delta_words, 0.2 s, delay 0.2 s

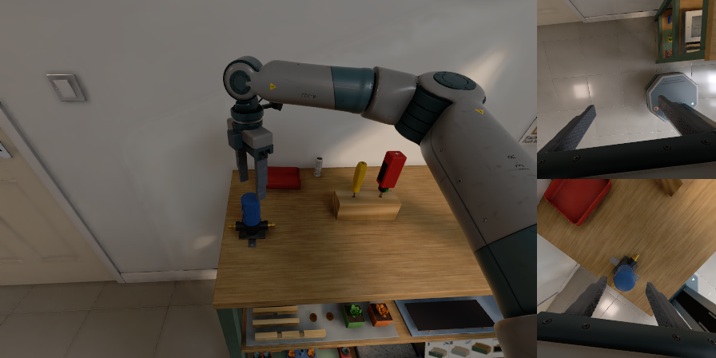R -43 344 451, 1 100 0, 55 0 -84, 80. L -503 234 149, 0 100 0, 99 0 10, 128. Base. Head -6 36. Camera 521, 0 58 81, 100 0 0

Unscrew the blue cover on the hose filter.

R left 5 down 33 cw 8 L right 0 tipaway 0 B500500500 E501500
